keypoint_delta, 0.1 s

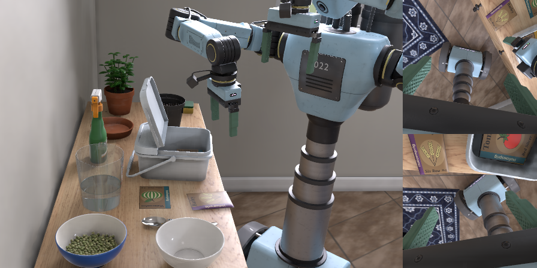R 93 488 1168, 9 99 6, -40 -2 92, 102. L 222 279 1067, 0 100 0, -78 0 62, 110. Camera 678, 3 41 91, 100 -6 0

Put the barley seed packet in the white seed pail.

R497526448489500493500501498 L518496485500500501500500501
